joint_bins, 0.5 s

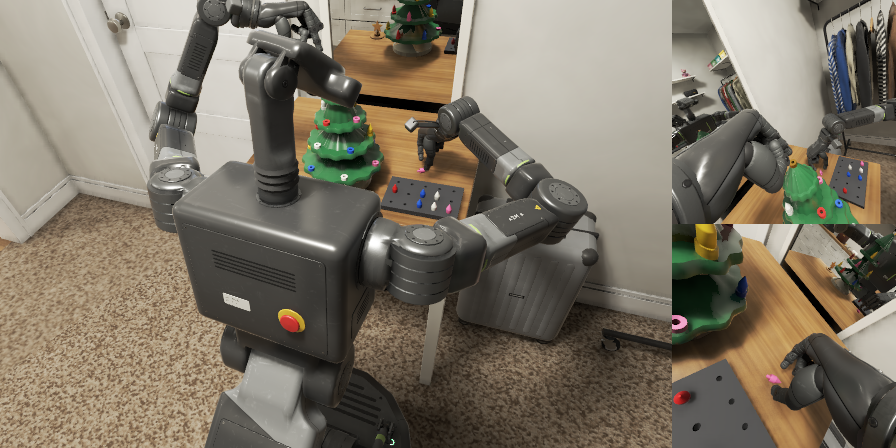R joints 82 36 -71 91 70 -63 21, 593 -98 838, -6 7 -100, 84 55 -1, 17, tips 15 25 124, 15 69 125, 7 44 74, -10 40 66, -21 39 60. L joints 86 43 -24 106 95 -78 24, 471 126 1177, 9 -58 -81, -69 55 -47, 0, tips 21 -44 80, 17 -48 125, 6 -44 74, -10 -40 66, -22 -39 60. Torso joints 189. Base. Camera -391 -315 1596, 64 32 -70, 39 -92 -7

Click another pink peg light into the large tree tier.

111 127 153 90 196 132 82 44 128 128 128 128 128 128 128 128 128 128 128 128 128 128 128 128 128 128 128 128 128 128 0 128 128 128 128 128 128 128 128 128 128 128 128 128 128 128 128 128 128 128
